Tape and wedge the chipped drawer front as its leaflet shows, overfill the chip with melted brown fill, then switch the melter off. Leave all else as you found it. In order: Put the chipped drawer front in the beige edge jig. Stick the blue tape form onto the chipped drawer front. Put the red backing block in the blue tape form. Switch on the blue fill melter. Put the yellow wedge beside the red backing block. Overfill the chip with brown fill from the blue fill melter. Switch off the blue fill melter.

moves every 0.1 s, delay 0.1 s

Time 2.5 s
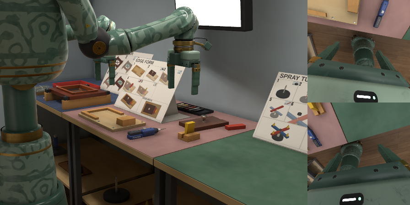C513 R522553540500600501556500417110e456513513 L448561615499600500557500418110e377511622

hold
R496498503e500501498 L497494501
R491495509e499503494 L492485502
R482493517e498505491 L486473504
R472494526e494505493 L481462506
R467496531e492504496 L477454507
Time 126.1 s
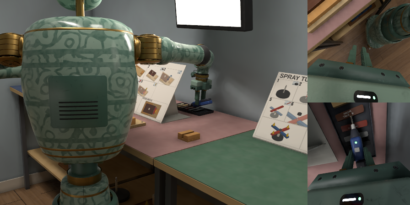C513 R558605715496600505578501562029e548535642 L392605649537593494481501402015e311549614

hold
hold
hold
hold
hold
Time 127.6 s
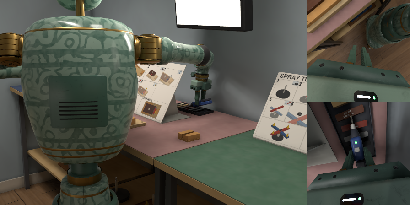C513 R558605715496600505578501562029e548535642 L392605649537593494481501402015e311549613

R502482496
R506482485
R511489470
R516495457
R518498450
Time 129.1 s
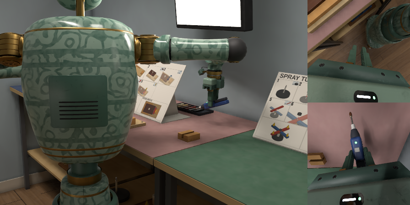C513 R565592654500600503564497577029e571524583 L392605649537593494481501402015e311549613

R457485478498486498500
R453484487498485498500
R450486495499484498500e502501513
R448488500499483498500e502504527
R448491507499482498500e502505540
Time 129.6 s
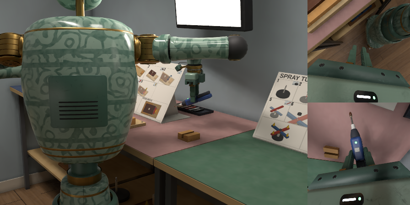C513 R541585646505600503541496591029e571521578 L392605649537593494481501402015e311549613

R448494512498481497500
R448496516499480497500
R449498519499480497500
R451498522499479496500
R452498525499478496500
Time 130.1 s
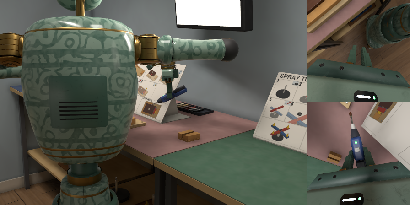C513 R515583653511599503507496600029e569525606 L392605649537593494481501402015e311549614

R453498528500478496500e469506564
R455499528500479496500
R457502526500479497500
R458507522499481497500
R461513516500483497500
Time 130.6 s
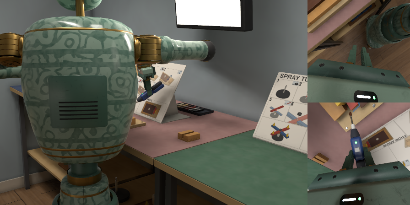C513 R490583667516598507468499595029e552529638 L392605649537593494481501402015e311549614

R466517510500486498500
R475520503500491499500
R484521497
R492517496
R497512497
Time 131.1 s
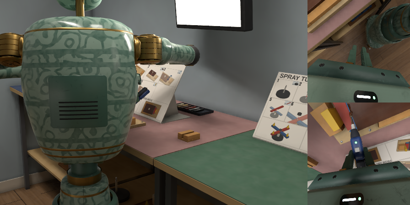C513 R476592670518598509452501588029e538536651 L392605649537593494481501402015e311549614

hold
hold
R501501500
hold
hold
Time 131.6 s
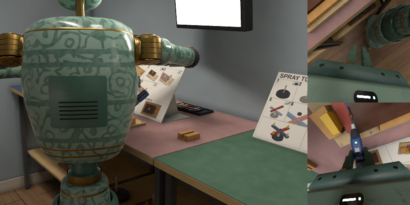C513 R476594670517598509452501588029e537538651 L392605649537593494481501402015e311549613

hold
hold
hold
hold
hold
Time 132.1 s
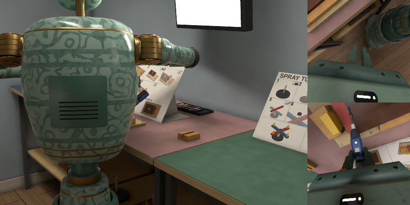C513 R476595670517598509452501588029e537538651 L392605649537593494481501402015e311549613

hold
hold
hold
hold
hold
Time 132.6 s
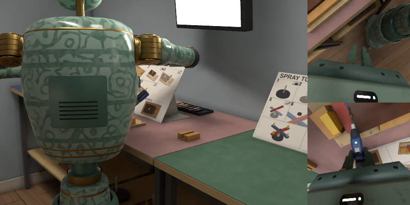C513 R476595670517598509453501588029e537538651 L392605649537593494481501402015e311549613

hold
hold
hold
hold
R502490500
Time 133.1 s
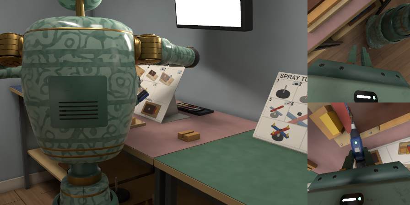C513 R476595670517598509453501588029e537538651 L392605649537593494481501402015e311549614

R505480500501501499500
R515475498501505500500
R528477495500509501500
R539481490500514503500
R545485485500517503500
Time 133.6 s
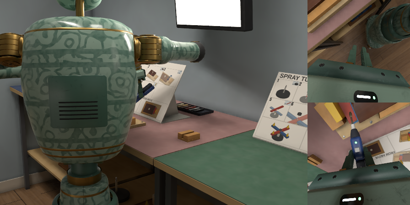C513 R482586669518598509458499591029e543532647 L392605649537593494481501402015e311549613

R547491478501520503500
R546496473501522503500
R546500471500522504500
R547501472500522504500
R549501475500522504500
